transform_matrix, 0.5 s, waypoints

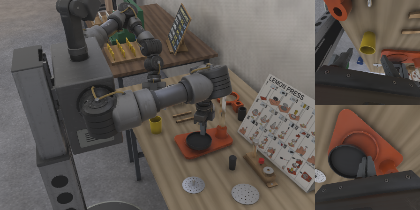R 508 -16 64, 0 0 -100, 71 70 0, 3. L 350 182 110, -20 -53 -82, 94 -34 0, 80. Base. Camera 14 -1081 973, 22 81 -54, 95 -31 -6
right matrix: -0.705 0.710 0.000 0.508 0.710 0.705 0.000 -0.016 0.000 0.000 -1.000 0.064; gripper: 0.003
left matrix: 0.280 0.939 -0.198 0.350 0.773 -0.343 -0.534 0.182 -0.570 -0.003 -0.822 0.110; gripper: 0.080
base: 0.000 0.000 0.000

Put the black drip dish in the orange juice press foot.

right matrix: -0.711 0.703 0.008 0.519 0.703 0.711 -0.005 0.017 -0.009 0.002 -1.000 0.060; gripper: 0.000
left matrix: 0.280 0.939 -0.198 0.350 0.772 -0.343 -0.534 0.182 -0.570 -0.003 -0.822 0.110
